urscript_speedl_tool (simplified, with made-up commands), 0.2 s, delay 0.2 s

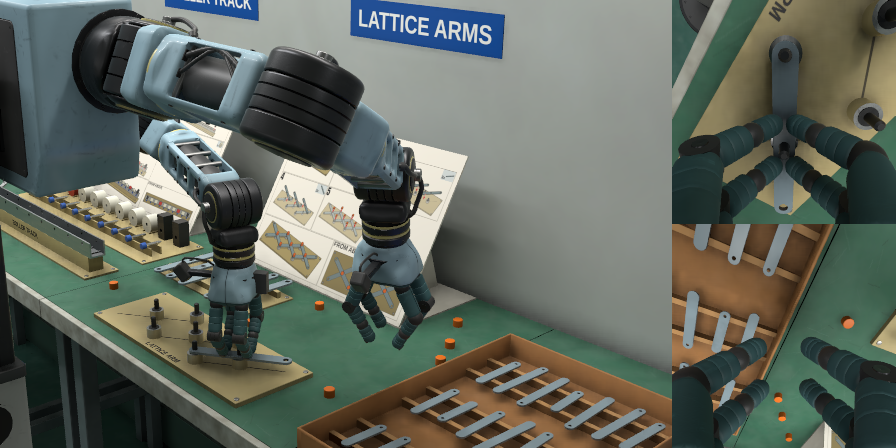R 73 531 1142, 6 99 13, -90 -1 44, 24, tips 18 -20 131, 19 20 131, -19 20 131, -19 -20 131. L -141 623 1271, 0 100 0, 23 0 97, 2, tips 19 9 129, 19 -9 129, -19 -9 129, -19 9 129. Base. Camera 662, 0 32 95, 100 -1 0

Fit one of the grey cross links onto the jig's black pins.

right: speedl(in_tool([0.000, 0.000, 0.000, 0.00, 0.00, 0.00]), a=5)
right: rq_move(199)
right: set_thumb([0.000, 0.000, 0.000])
right: set_index([0.000, 0.000, 0.000])
right: set_middle([0.000, 0.000, 0.000])
right: set_ring([0.000, 0.000, 0.000])
left: speedl(in_tool([-0.003, -0.002, -0.065, 0.00, 0.00, 0.00]), a=5)
left: rq_move(191)
left: set_thumb([0.000, 0.011, 0.004])
left: set_index([0.000, -0.009, 0.003])
left: set_middle([0.000, -0.010, 0.003])
left: set_ring([0.000, 0.017, 0.003])
set_base([0.000, 0.000, 0.00])
